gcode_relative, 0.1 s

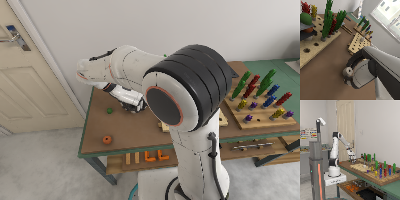R 468 191 52, 0 0 -100, 0 -100 0, 38, tips 21 37 176, 33 96 178, 9 96 178, -14 57 93, -30 55 85. Base. Camera 18 150 629, 65 -7 -76, -10 -100 0

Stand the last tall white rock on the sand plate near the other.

G91 G1 X0.0 Y0.0 Z0.0 A0.0 B0.0 C0.0 S31.4
M100 (index) 0.0 -1.1 0.0
M100 (middle) 0.0 -1.1 0.0
